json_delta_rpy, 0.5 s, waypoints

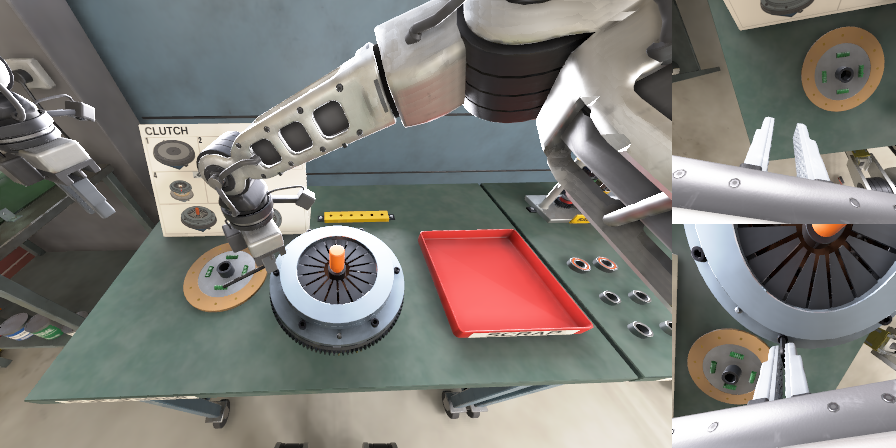R 367 126 140, 0 0 -100, -84 -55 0, 5. L 419 419 233, 0 0 -100, -34 -94 0, 24. Base. Head 0 45. Camera 121 0 490, 71 0 -71, 0 -100 0

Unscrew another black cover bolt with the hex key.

{"right": {"position": {"x": -2.6, "y": -5.5, "z": 0.0}, "rotation": {"roll": 0.3, "pitch": 0.3, "yaw": 56.9}, "grip": 0.00}, "base": {"forward": 0.0, "left": 0.1, "turn_left": 0.0}}
